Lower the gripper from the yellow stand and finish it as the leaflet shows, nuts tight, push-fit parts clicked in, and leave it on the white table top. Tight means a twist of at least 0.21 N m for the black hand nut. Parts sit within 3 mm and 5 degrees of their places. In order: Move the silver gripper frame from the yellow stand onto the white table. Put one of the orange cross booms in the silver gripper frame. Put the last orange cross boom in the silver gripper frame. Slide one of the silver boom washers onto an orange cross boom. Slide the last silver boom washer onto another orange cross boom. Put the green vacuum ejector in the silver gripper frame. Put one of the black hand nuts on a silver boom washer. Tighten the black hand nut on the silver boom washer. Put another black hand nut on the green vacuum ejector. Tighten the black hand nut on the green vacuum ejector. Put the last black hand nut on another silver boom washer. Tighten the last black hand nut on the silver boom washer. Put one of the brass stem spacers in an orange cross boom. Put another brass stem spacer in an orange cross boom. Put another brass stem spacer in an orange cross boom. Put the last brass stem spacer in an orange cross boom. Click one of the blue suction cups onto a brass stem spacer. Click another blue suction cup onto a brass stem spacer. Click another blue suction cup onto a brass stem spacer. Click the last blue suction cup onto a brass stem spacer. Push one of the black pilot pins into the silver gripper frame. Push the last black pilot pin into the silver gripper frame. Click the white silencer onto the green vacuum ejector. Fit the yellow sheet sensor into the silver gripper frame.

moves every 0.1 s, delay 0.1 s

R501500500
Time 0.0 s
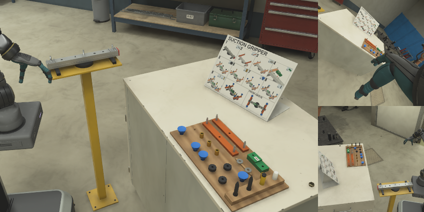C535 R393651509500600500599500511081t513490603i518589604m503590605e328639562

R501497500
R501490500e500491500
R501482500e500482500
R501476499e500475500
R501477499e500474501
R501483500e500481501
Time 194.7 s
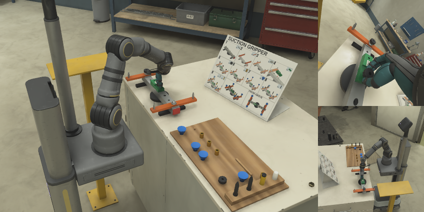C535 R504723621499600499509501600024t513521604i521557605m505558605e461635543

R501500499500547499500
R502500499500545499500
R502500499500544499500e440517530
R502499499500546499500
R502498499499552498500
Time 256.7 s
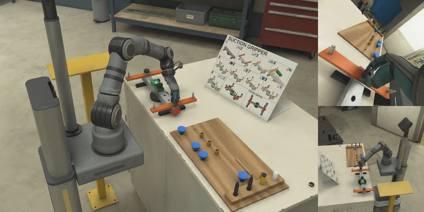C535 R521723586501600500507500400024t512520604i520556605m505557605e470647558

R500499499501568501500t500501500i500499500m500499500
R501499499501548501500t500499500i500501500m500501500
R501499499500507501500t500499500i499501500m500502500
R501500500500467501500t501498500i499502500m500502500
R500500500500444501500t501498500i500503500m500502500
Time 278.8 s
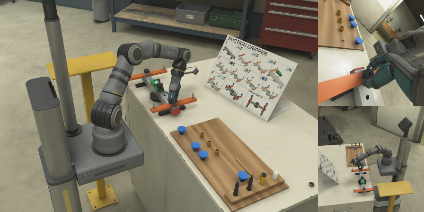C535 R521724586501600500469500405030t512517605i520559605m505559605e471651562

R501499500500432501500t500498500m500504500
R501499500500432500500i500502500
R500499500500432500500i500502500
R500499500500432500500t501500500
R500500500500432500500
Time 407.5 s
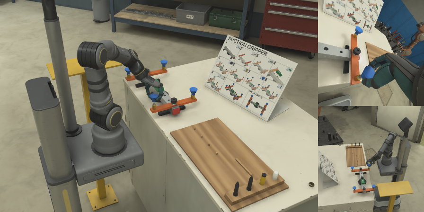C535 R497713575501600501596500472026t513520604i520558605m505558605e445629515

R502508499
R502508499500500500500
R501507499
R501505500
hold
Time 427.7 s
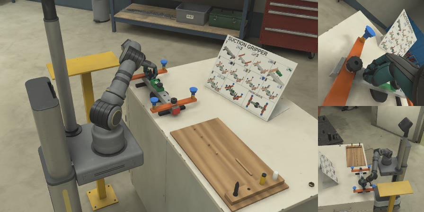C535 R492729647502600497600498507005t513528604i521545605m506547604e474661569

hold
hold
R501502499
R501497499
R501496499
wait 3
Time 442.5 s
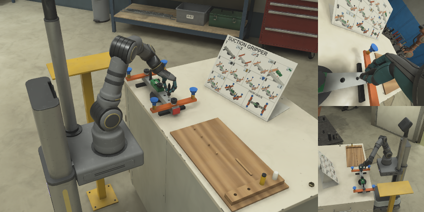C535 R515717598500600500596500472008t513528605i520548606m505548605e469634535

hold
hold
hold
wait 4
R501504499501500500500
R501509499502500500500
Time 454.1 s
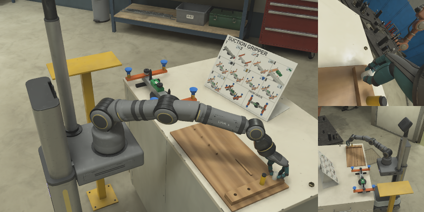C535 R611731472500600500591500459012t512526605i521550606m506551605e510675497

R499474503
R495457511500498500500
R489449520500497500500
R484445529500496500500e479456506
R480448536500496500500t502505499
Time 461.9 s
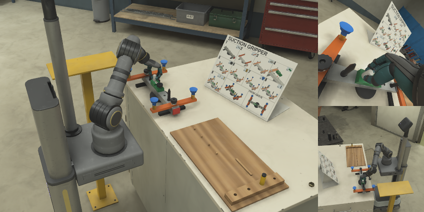C535 R497721635500600503600500500009t513528604i520549605m504550604e473647557

hold
R502497499
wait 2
Rt502517494i498489496m500494498
Rt501506499i499496499m500498500
Rt500499500i500501500m500501500
Rt500499500i500501500m500502500
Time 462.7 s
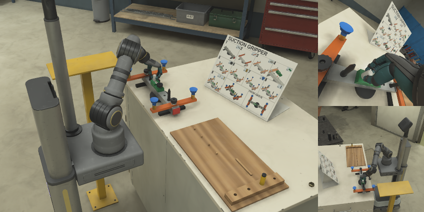C535 R497720635500600502600500500012t512526605i520550606m504550605e473647557

Rt500499499i500502499m500502499
Rt500499500i500502500m500503500
Rt500497500i500506500m500505500
Rm501504500
R500500499m501503500
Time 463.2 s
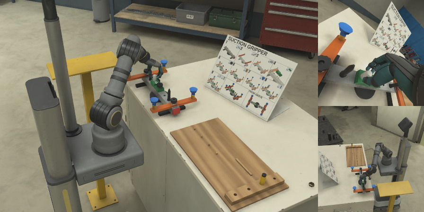C535 R498720635500600502600500500021t512522605i520556606m504555605e473647557

Rt501500500
R500498499
R501487499
R503475496t500498500i500502500m500503501
R511471482499499500500
R520474466498499500500m500502500
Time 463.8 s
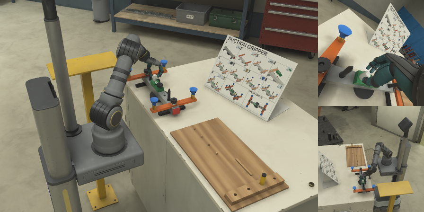C535 R498715634500600502600500500024t513521605i520558606m505558605e472644554

R528483452498498500500
R532490445498498500500
R534496441499498500500
R535498440499498500500
R535499440
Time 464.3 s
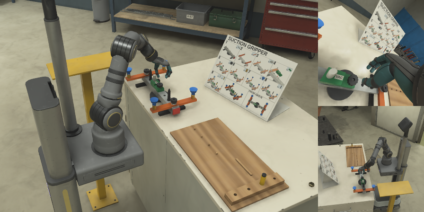C535 R510709614500600501600500504026t513520605i520559606m505559605e467634536

R535500440499498500500
R535500440
R536500440500498500500
R536499440500498500500
R535499440
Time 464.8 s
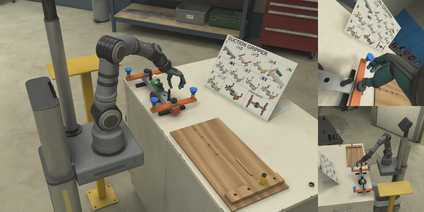C535 R525709588500600500600500507026t513520605i520559606m505559605e457630525

R535499440500498500500
R535500440
R536500440499498500500
R535500440499498500500
R535499440
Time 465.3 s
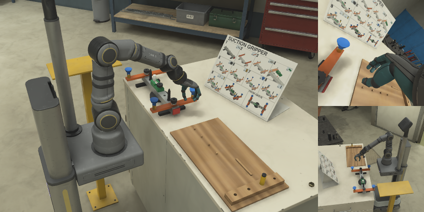C535 R540709562500600500600500510026t513520605i520559606m505559605e454629521

R535499440500498499500
R535499440500498499500
R535500440500497499500
R536500440
R536500440499498500500
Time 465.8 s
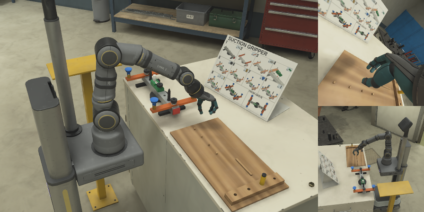C535 R555709537500600501599500513026t513520605i520559606m505559605e461630519

R535500440499498500500
R535500440499497500500
R535500440
R535500440500498499500e534514478
R535500441500498499500
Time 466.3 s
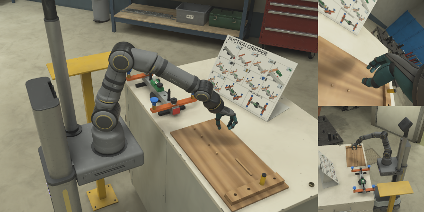C535 R571709511499600500599501516026t513520605i520559606m505559605e475634514

R535500441500498499500
R535500441500498499500
R534500441500498499500
R534504441500498499500
R533508443499498500500
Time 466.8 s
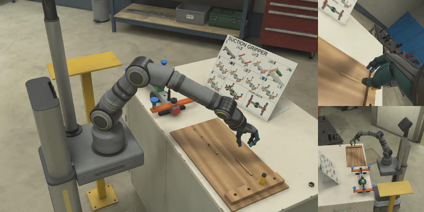C535 R586709485500600500598500519026t513520605i520559606m505559605e491645502

R530515448499498500500
R525519457
R517522471500499499500
R510520484
R505514493
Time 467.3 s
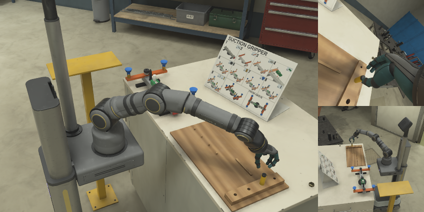C535 R597717466499600500598501521026t513520605i520559606m505559605e503664492

hold
hold
hold
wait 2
R500499501
R499499502
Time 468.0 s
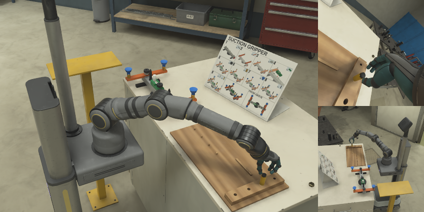C535 R598719465500600500598500521026t513520605i520559606m505559605e503665491

hold
hold
hold
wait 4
R501507501
R501514501
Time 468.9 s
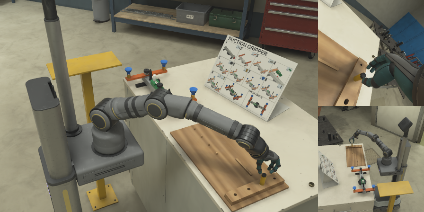C535 R598719466500600500598500521026t513520605i520559606m505559605e503664491

R501520501
R500520500
R500519500
R500517500
R500512500
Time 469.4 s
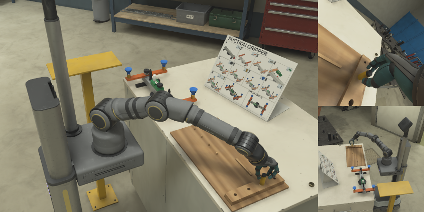C535 R598728466500600500598500521026t513520605i520559606m505559605e504667491

hold
hold
Rt500504500i500496500m500497500
Rt500506500i500494500m500495500
Ri500494500
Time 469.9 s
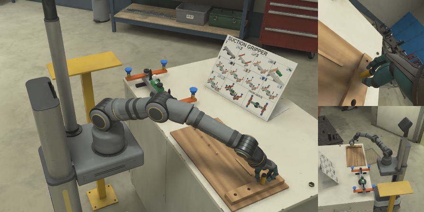C535 R598729466500600500598500521020t513523605i521556606m505556605e504667490

Rt500505500i499494500m500495500
Rt500505500i499494500m500495500
Rt500499500i500497500m500495500
Ri500499499m500495500
Rt500502499i500497499m500499500
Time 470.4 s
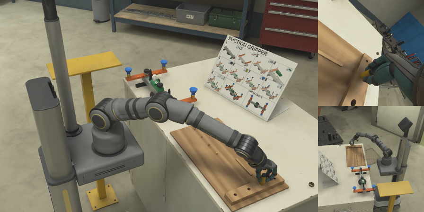C535 R598729466500600500598500521013t512524605i520551606m505550606e504667490

Rt501509498i499495499m500500499
hold
Rm500499499
Rt501506499
hold
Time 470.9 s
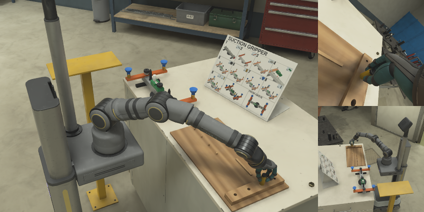C535 R598729466500600500598500521012t512526605i520550606m505550605e504667490

hold
R500487501
R500473503
R496457511
R492449520
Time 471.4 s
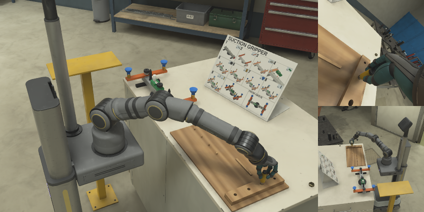C535 R598722467500600500598500521012t512526605i520550606m505550605e503664492

R487445529
R484447536
R481459547500499500500t501507498
R478472555i499495498
R475486561t502507498
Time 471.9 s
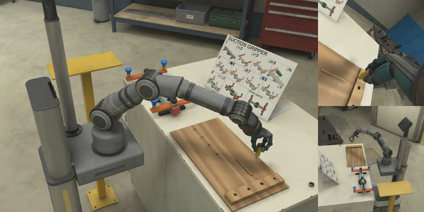C535 R591702483501600500598499522011t512526605i520550606m505550605e492647502

R474494563m500498499
R474498564
R474499564
R473499564
R473500564
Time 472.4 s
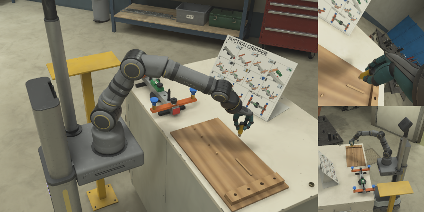C535 R579701511501600500598499522011t512526605i520551606m505550605e478635513

R474500564
R474500564
R474499564500499501500
R474499564
R474500563
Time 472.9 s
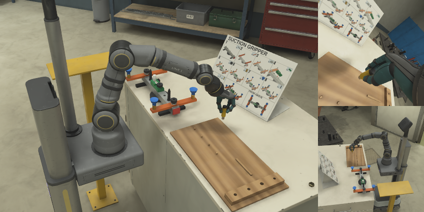C535 R567701539500600500597500523011t512526605i520551606m505550605e468631520

R474500563
R472500562
R470499562
R466500560
R463500557501499500500
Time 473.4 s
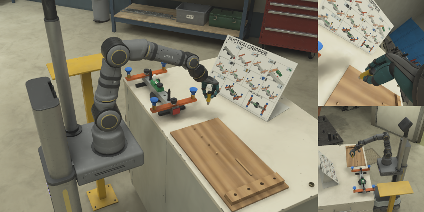C535 R554701565500600499597500523011t512526605i520551606m505550605e463630523

R459500555
R456499552
R453499550
R451500547
R449500545
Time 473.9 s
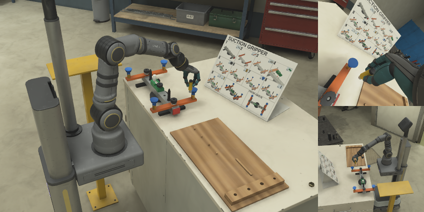C535 R535701588500600500597500524011t513526605i520551606m505550605e458630525

R448500543
R449500541
R453502538
R463511530
R475521520
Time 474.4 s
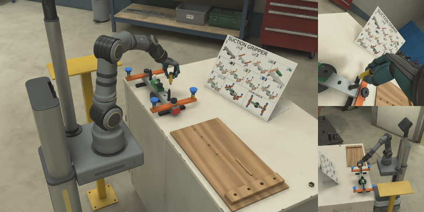C535 R514702605501600500597499524011t513526605i520551606m505550605e458630529

R487529510
R495533504
R499531501
R500526500
R501517499
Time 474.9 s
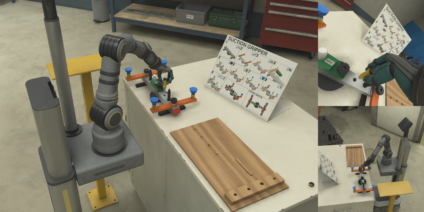C535 R510715608500600500597500524011t513526605i520551606m505550605e461632534

hold
hold
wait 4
R501499498
hold
hold
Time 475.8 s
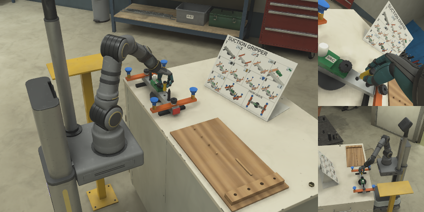C535 R510717608500600500597500524011t513526605i520551606m505550605e462632534

R501500499
hold
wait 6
R501504499501500500500
R500509499502500499500
R500511499
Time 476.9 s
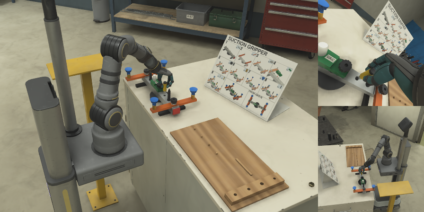C535 R510718608500600501597499524011t513526605i520551606m505550605e462632534

R500510499
R501508499
R501507499
R501505500
hold
